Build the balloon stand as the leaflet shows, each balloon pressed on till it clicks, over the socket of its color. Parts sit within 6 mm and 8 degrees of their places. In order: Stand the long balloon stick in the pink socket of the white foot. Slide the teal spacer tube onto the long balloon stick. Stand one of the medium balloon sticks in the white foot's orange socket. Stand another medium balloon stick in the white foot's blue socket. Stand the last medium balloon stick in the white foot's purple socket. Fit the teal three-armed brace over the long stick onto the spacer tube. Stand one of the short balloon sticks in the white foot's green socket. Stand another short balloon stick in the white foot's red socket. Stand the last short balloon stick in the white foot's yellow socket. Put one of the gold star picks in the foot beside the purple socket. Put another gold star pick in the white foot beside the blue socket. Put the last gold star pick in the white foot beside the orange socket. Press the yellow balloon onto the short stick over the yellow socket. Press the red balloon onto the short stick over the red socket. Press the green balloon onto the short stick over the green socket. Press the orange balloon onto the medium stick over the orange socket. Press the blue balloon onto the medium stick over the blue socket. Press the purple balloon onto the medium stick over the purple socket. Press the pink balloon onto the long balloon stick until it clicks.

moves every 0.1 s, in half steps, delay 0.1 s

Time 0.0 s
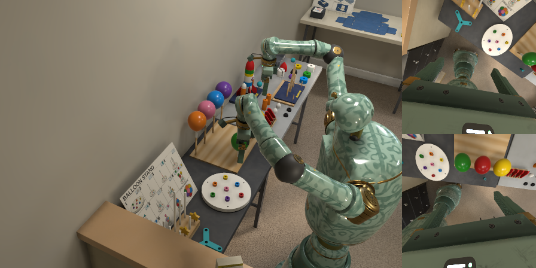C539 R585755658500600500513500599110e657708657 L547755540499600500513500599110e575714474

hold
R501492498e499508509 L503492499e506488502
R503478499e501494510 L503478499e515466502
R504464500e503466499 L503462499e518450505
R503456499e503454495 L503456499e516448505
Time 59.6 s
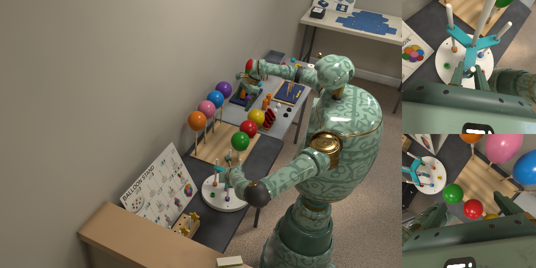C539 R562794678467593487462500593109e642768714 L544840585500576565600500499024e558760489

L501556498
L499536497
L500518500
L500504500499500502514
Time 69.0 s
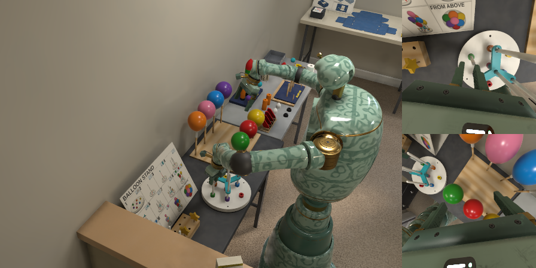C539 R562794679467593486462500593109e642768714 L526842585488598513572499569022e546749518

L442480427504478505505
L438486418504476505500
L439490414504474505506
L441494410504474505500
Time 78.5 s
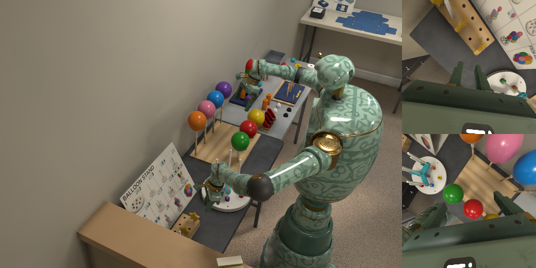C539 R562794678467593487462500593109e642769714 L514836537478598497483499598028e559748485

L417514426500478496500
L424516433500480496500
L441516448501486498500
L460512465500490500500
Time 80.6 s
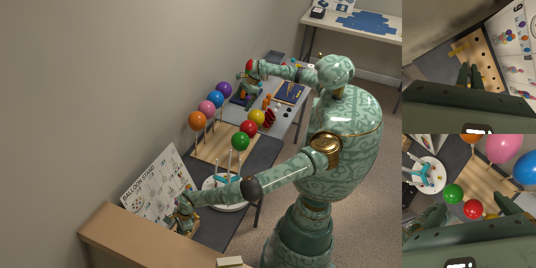C539 R562794678467593487462500593109e642769714 L488855515484599495462499593009e554762498

L500472500
L501448498
L502434501
L502426504
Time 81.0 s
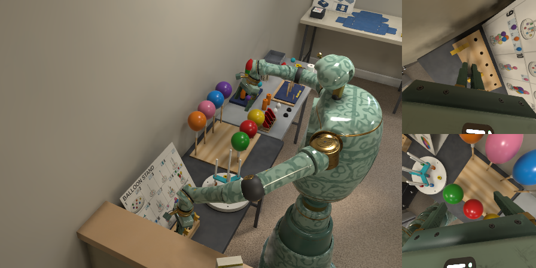C539 R562794678467593487462500593109e642769714 L488847515484599495462499593009e554759495

L501420513
L504418527
L509426546500498500500e493456503
L510434566
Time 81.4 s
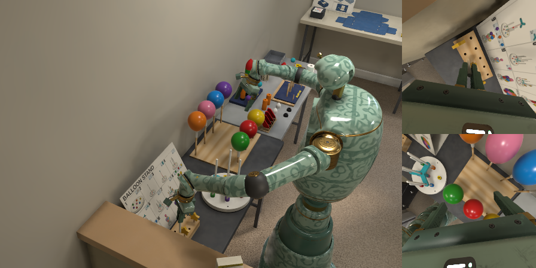C539 R562794678467593487462500593109e642769714 L488830520484599495462499593009e556749490

L514442587501498498500
L519452604501496498500
L522464614498496499500
L525474620498496499500
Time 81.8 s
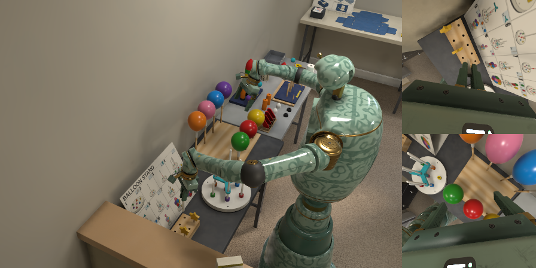C539 R562794678467593487462500593109e642769714 L492818540484599494460499592009e553742496

L527482621e477480578
L531490622500498500500
L535496620500496500500
L538502619
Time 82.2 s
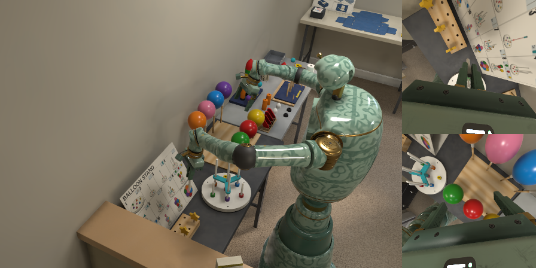C539 R562794678467593487462500593109e642769714 L499815567485599493458500591009e547738513

L541506618502496501500
L545512616502494501500
L551518610500496500500
L557526608500496500500
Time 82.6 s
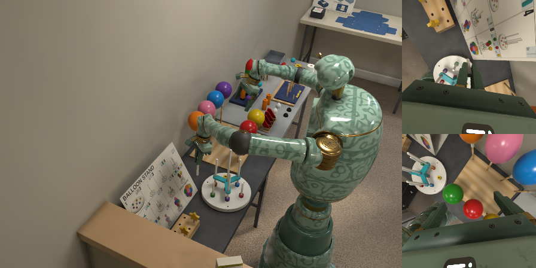C539 R562794678467593487462500593109e642769714 L508817593485599492454500589009e546738534

L565532598500496500500e518518587
L573540587503496499500e520518577
L576546567502494501500
L579554548
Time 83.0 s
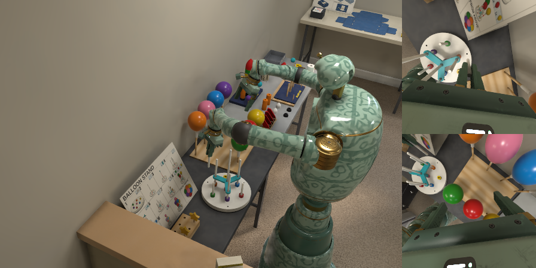C539 R562794679467593487462500593109e642768714 L521824612486599491451501587009e550743553

L578560526500496500500
L575560509501494498500
L562552499
L544538495500498500500
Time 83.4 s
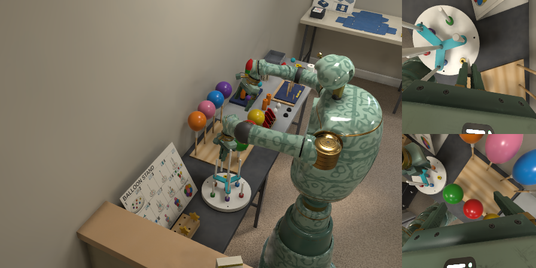C539 R562795678467593487462500593109e642769714 L539839619486599491447501585009e553748561

L522520495
hold
hold
L499498497
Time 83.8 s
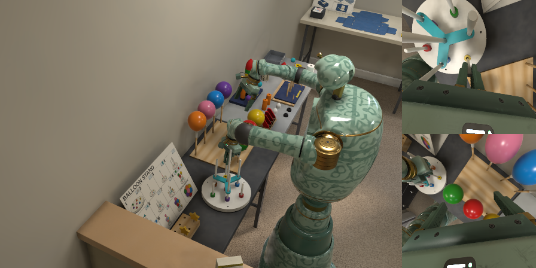C539 R562794679467593486462500593109e642769714 L544843619486599491447501585009e554751562

hold
L501500498
L502508497502500501500
L502518494503500502500
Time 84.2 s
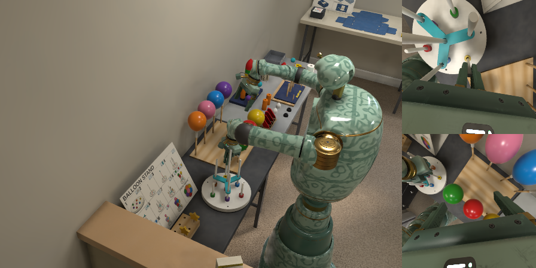C539 R562794678467593487462500593109e642769714 L544843618486599491447501585009e554751562

L500520496
L501518498
L502510501
hold
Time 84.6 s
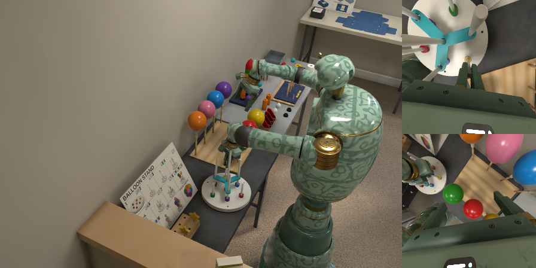C539 R562794678467593487462500593109e642769714 L544847618486599492447499585009e554753561

hold
hold
L501518498
L501534498
L500534500
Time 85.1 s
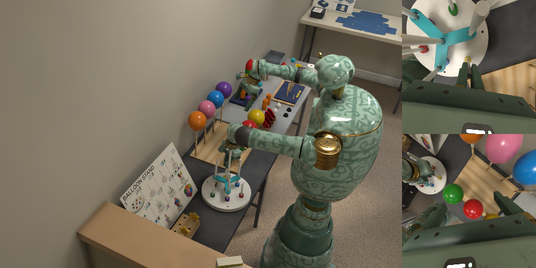C539 R562794678467593487462500593109e642768714 L544848618486599492447499585009e554755562

L500524500
L501514498
L501504498500498500513
hold
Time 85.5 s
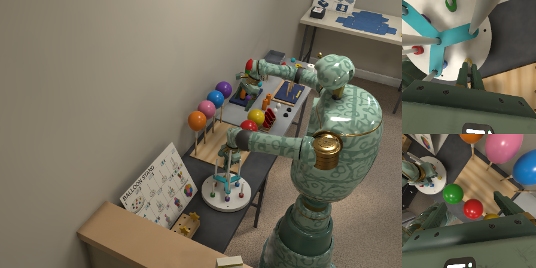C539 R562794678467593487462500593109e642769714 L544855618486599492447499585009e555759563

L500498500500500500500
hold
L502494501
L503474502
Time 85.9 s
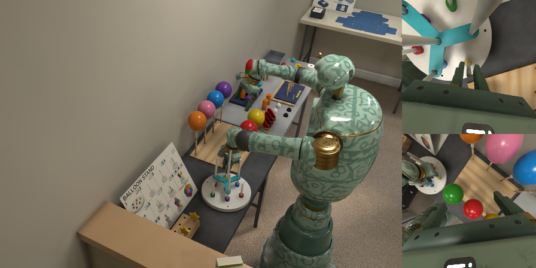C539 R562794678467593487462500593109e642769714 L544855618486599492446499584022e555759563

L508448503e491456499
L508428505e491440499
L504416505
L491414499499496502500
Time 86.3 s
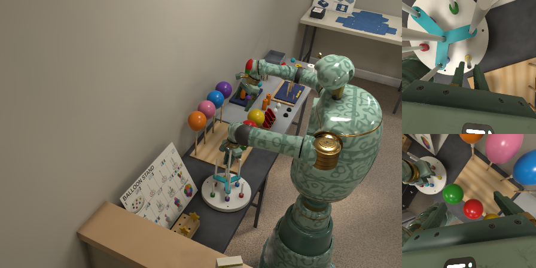C539 R562795678467593486462500593109e642769714 L545844619485599492446499584022e554751562

L477418492496494502508
L462426485496494502500
L450436475495492504511
L440448460495490504500
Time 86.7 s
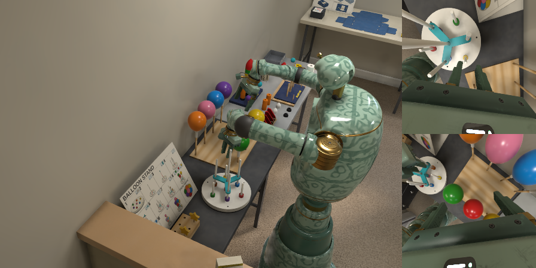C539 R562794678467593486462500593109e642769714 L542828618484598491444499583030e552738559

L434460446496488507512
L433474427495486508500
L431486411493486507511
L435500402494486506500
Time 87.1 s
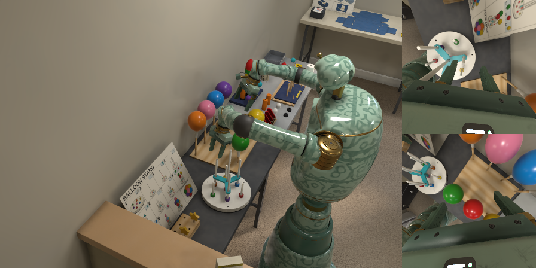C539 R562794678467593486462500593109e642769714 L528818608481597486438499578053e550732550

L439510395493486507508
L444518391493486507500
L450524392494488506500
L453530392492488505500e495524433
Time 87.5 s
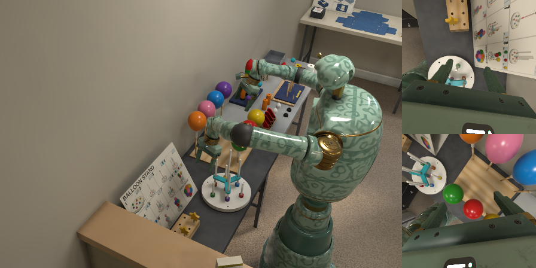C539 R562794678467593486462500593109e642769714 L512819582478595479428499570072e547732535

L455532391491486506500e498534432
L458534390493486507500e501540432
L461536390493488507500e505542432
L463540391494488506500e507544440
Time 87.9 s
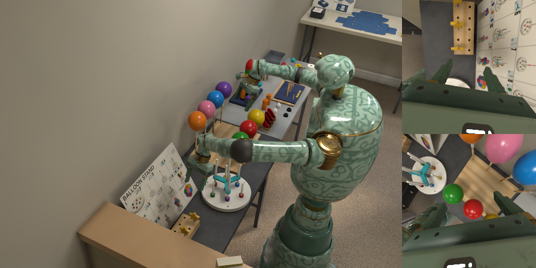C539 R562794678467593486462500593109e642768714 L502826558476593471422499562072e546739520

L463542391492488505500e511542450
L464544392492488505500e512540458
L466544393494488506500
L468544397494488506500
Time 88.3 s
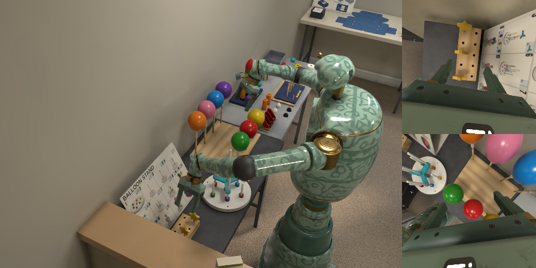C539 R562794678467593487462500593109e642768714 L494835537476591465417500556072e548749508

L472542406492490505500
L477532428495492504500
L484522450495494504500
L494510475
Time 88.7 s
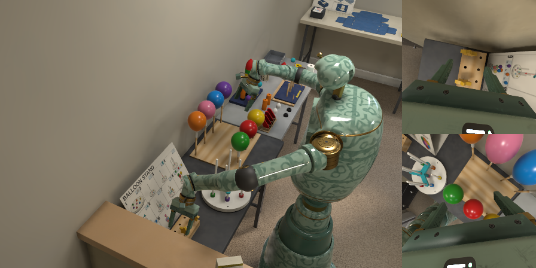C539 R562794678467593487462500593109e642768714 L487845513477588458412499547072e550756504

L499502494
hold
hold
L496516495
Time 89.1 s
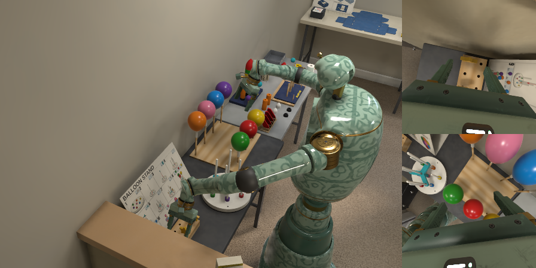C539 R562794678467593487462500593109e642768714 L486847510477587457411499546072e551758504

L492534486
L488540481
L488540481
L492534483
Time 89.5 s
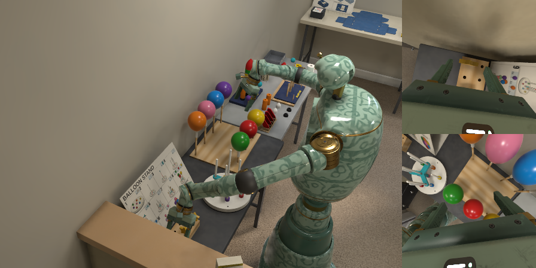C539 R562794678467593487462500593109e642768714 L484852508477587457411499546072e551763507

L494524487
L496512495
L500502500500502500460
L500498500500500500460
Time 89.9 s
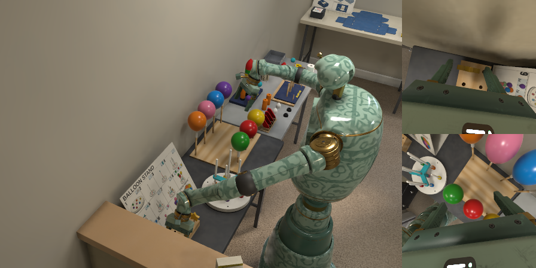C539 R562794678467593487462500593109e642768714 L482858504477587457411499546072e552769511

L501498498500500500460
L501500498500500500490
L501494498500500500490
L500474500500500500490
